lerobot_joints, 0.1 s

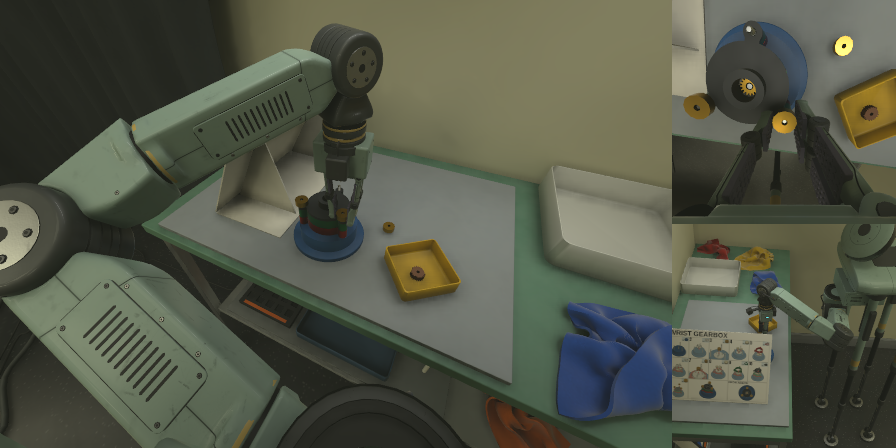R joints -82 107 64 115 63 104 -43, 589 127 126, 1 0 -100, 4 -100 0, 24. Torso joints 577. Base. Head 18 45. Camera 234 25 459, 67 22 -71, 31 -95 0
{"j1.pos": -81.7, "j2.pos": 107.3, "j3.pos": 64.3, "j4.pos": 115.2, "j5.pos": 62.8, "j6.pos": 103.9, "j7.pos": -43.4, "grip.pos": 20, "t1.pos": 577.1, "forward.pos": 0.0, "left.pos": 0.0, "turn_left.pos": 0.0, "pan.pos": 18.0, "tilt.pos": 45.0}

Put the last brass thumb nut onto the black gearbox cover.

{"j1.pos": -81.5, "j2.pos": 106.9, "j3.pos": 63.9, "j4.pos": 115.2, "j5.pos": 62.8, "j6.pos": 104.4, "j7.pos": -17.7, "grip.pos": 11, "t1.pos": 577.4, "forward.pos": 0.0, "left.pos": 0.2, "turn_left.pos": 0.0, "pan.pos": 18.0, "tilt.pos": 45.0}
